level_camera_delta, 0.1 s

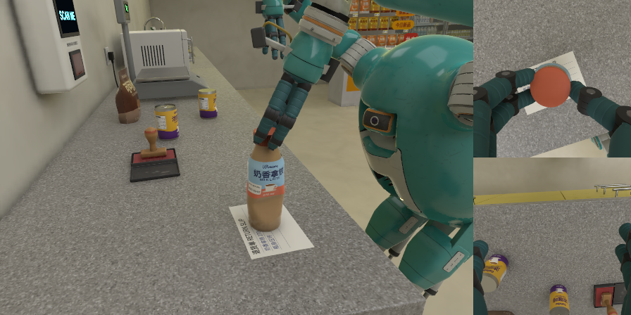R 98 91 991, 0 100 0, 18 0 -98, 126, tips 0 -75 146, 12 74 147, -12 74 147. L 44 159 468, -42 91 7, 17 1 99, 29, tips 0 23 145, 12 -24 147, -12 -23 146. Camera 325, -1 39 92, 100 3 0

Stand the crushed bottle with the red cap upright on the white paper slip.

R500500500 L500501500500500500502t500502500i500498500m500498500
